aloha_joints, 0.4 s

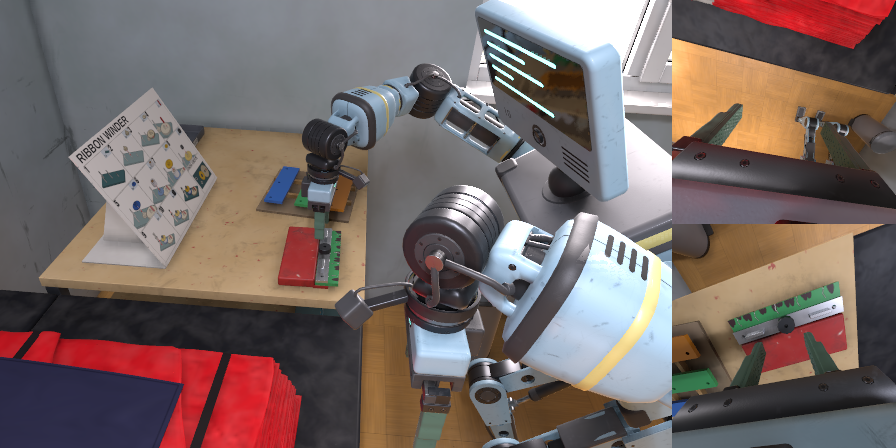R joints 154 25 -116 83 -63 80 55, 591 -148 92, 0 1 -100, 9 100 1, 55. L joints 20 123 38 99 125 -101 28, 443 402 255, 0 0 -100, 0 -100 0, 110. Torso joints 252. Base. Camera 536 746 698, 2 -83 -56, -100 -6 4
[0.351, 2.147, 0.657, 1.732, 2.176, -1.754, 0.491, 1.00, 2.680, 0.431, -2.031, 1.449, -1.106, 1.392, 0.963, 0.50, 0.252, 0.000, 0.000, 0.000]

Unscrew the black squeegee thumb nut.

[0.351, 2.147, 0.657, 1.732, 2.176, -1.754, 0.491, 1.00, 2.662, 0.433, -2.038, 1.473, -1.123, 1.365, 0.982, 0.44, 0.252, 0.000, 0.000, 0.000]
